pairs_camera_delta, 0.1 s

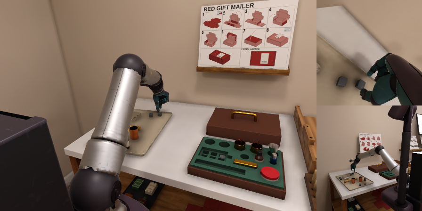R 6 14 1172, 6 92 39, 26 -39 88, 19, tips 15 23 124, 15 71 125, 6 43 74, -10 40 66, -22 39 59. Base. Camera 521, -7 -92 -39

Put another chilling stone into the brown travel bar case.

position x=+0 y=+1 z=+0 rotation rx=+0.0 ry=+0.2 rz=+0.1 grip=+1 thumb thumb_x=+0 thumb_y=+0 thumb_z=+0 index index_x=+0 index_y=+0 index_z=+0 middle middle_x=+0 middle_y=+0 middle_z=+0 ring ring_x=+0 ring_y=+0 ring_z=-1 little little_x=+0 little_y=+0 little_z=+0 | base forward=+0 left=+0 turn_left=+0.0
